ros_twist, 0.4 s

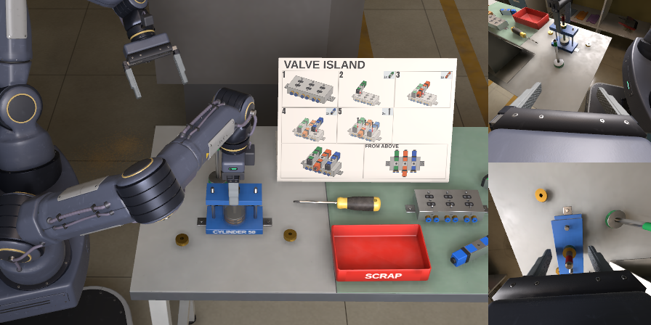R 511 -115 916, -1 -1 -100, 26 96 -1, 72. L 410 210 978, 16 -74 -65, -98 -16 -6, 110. Base. Camera 245 -1216 2037, 19 71 -68, 97 -26 0

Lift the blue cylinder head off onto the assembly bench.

right_twist: {linear: {x: -0.001, y: 0.000, z: -0.026}, angular: {x: 0.00, y: 0.00, z: 0.00}}
right_gripper: {position: 0.032}
left_twist: {linear: {x: 0.000, y: 0.000, z: 0.000}, angular: {x: 0.00, y: 0.00, z: 0.00}}
left_gripper: {position: 0.110}
cmd_vel: {linear: {x: 0.000, y: 0.000}, angular: {z: 0.000}}
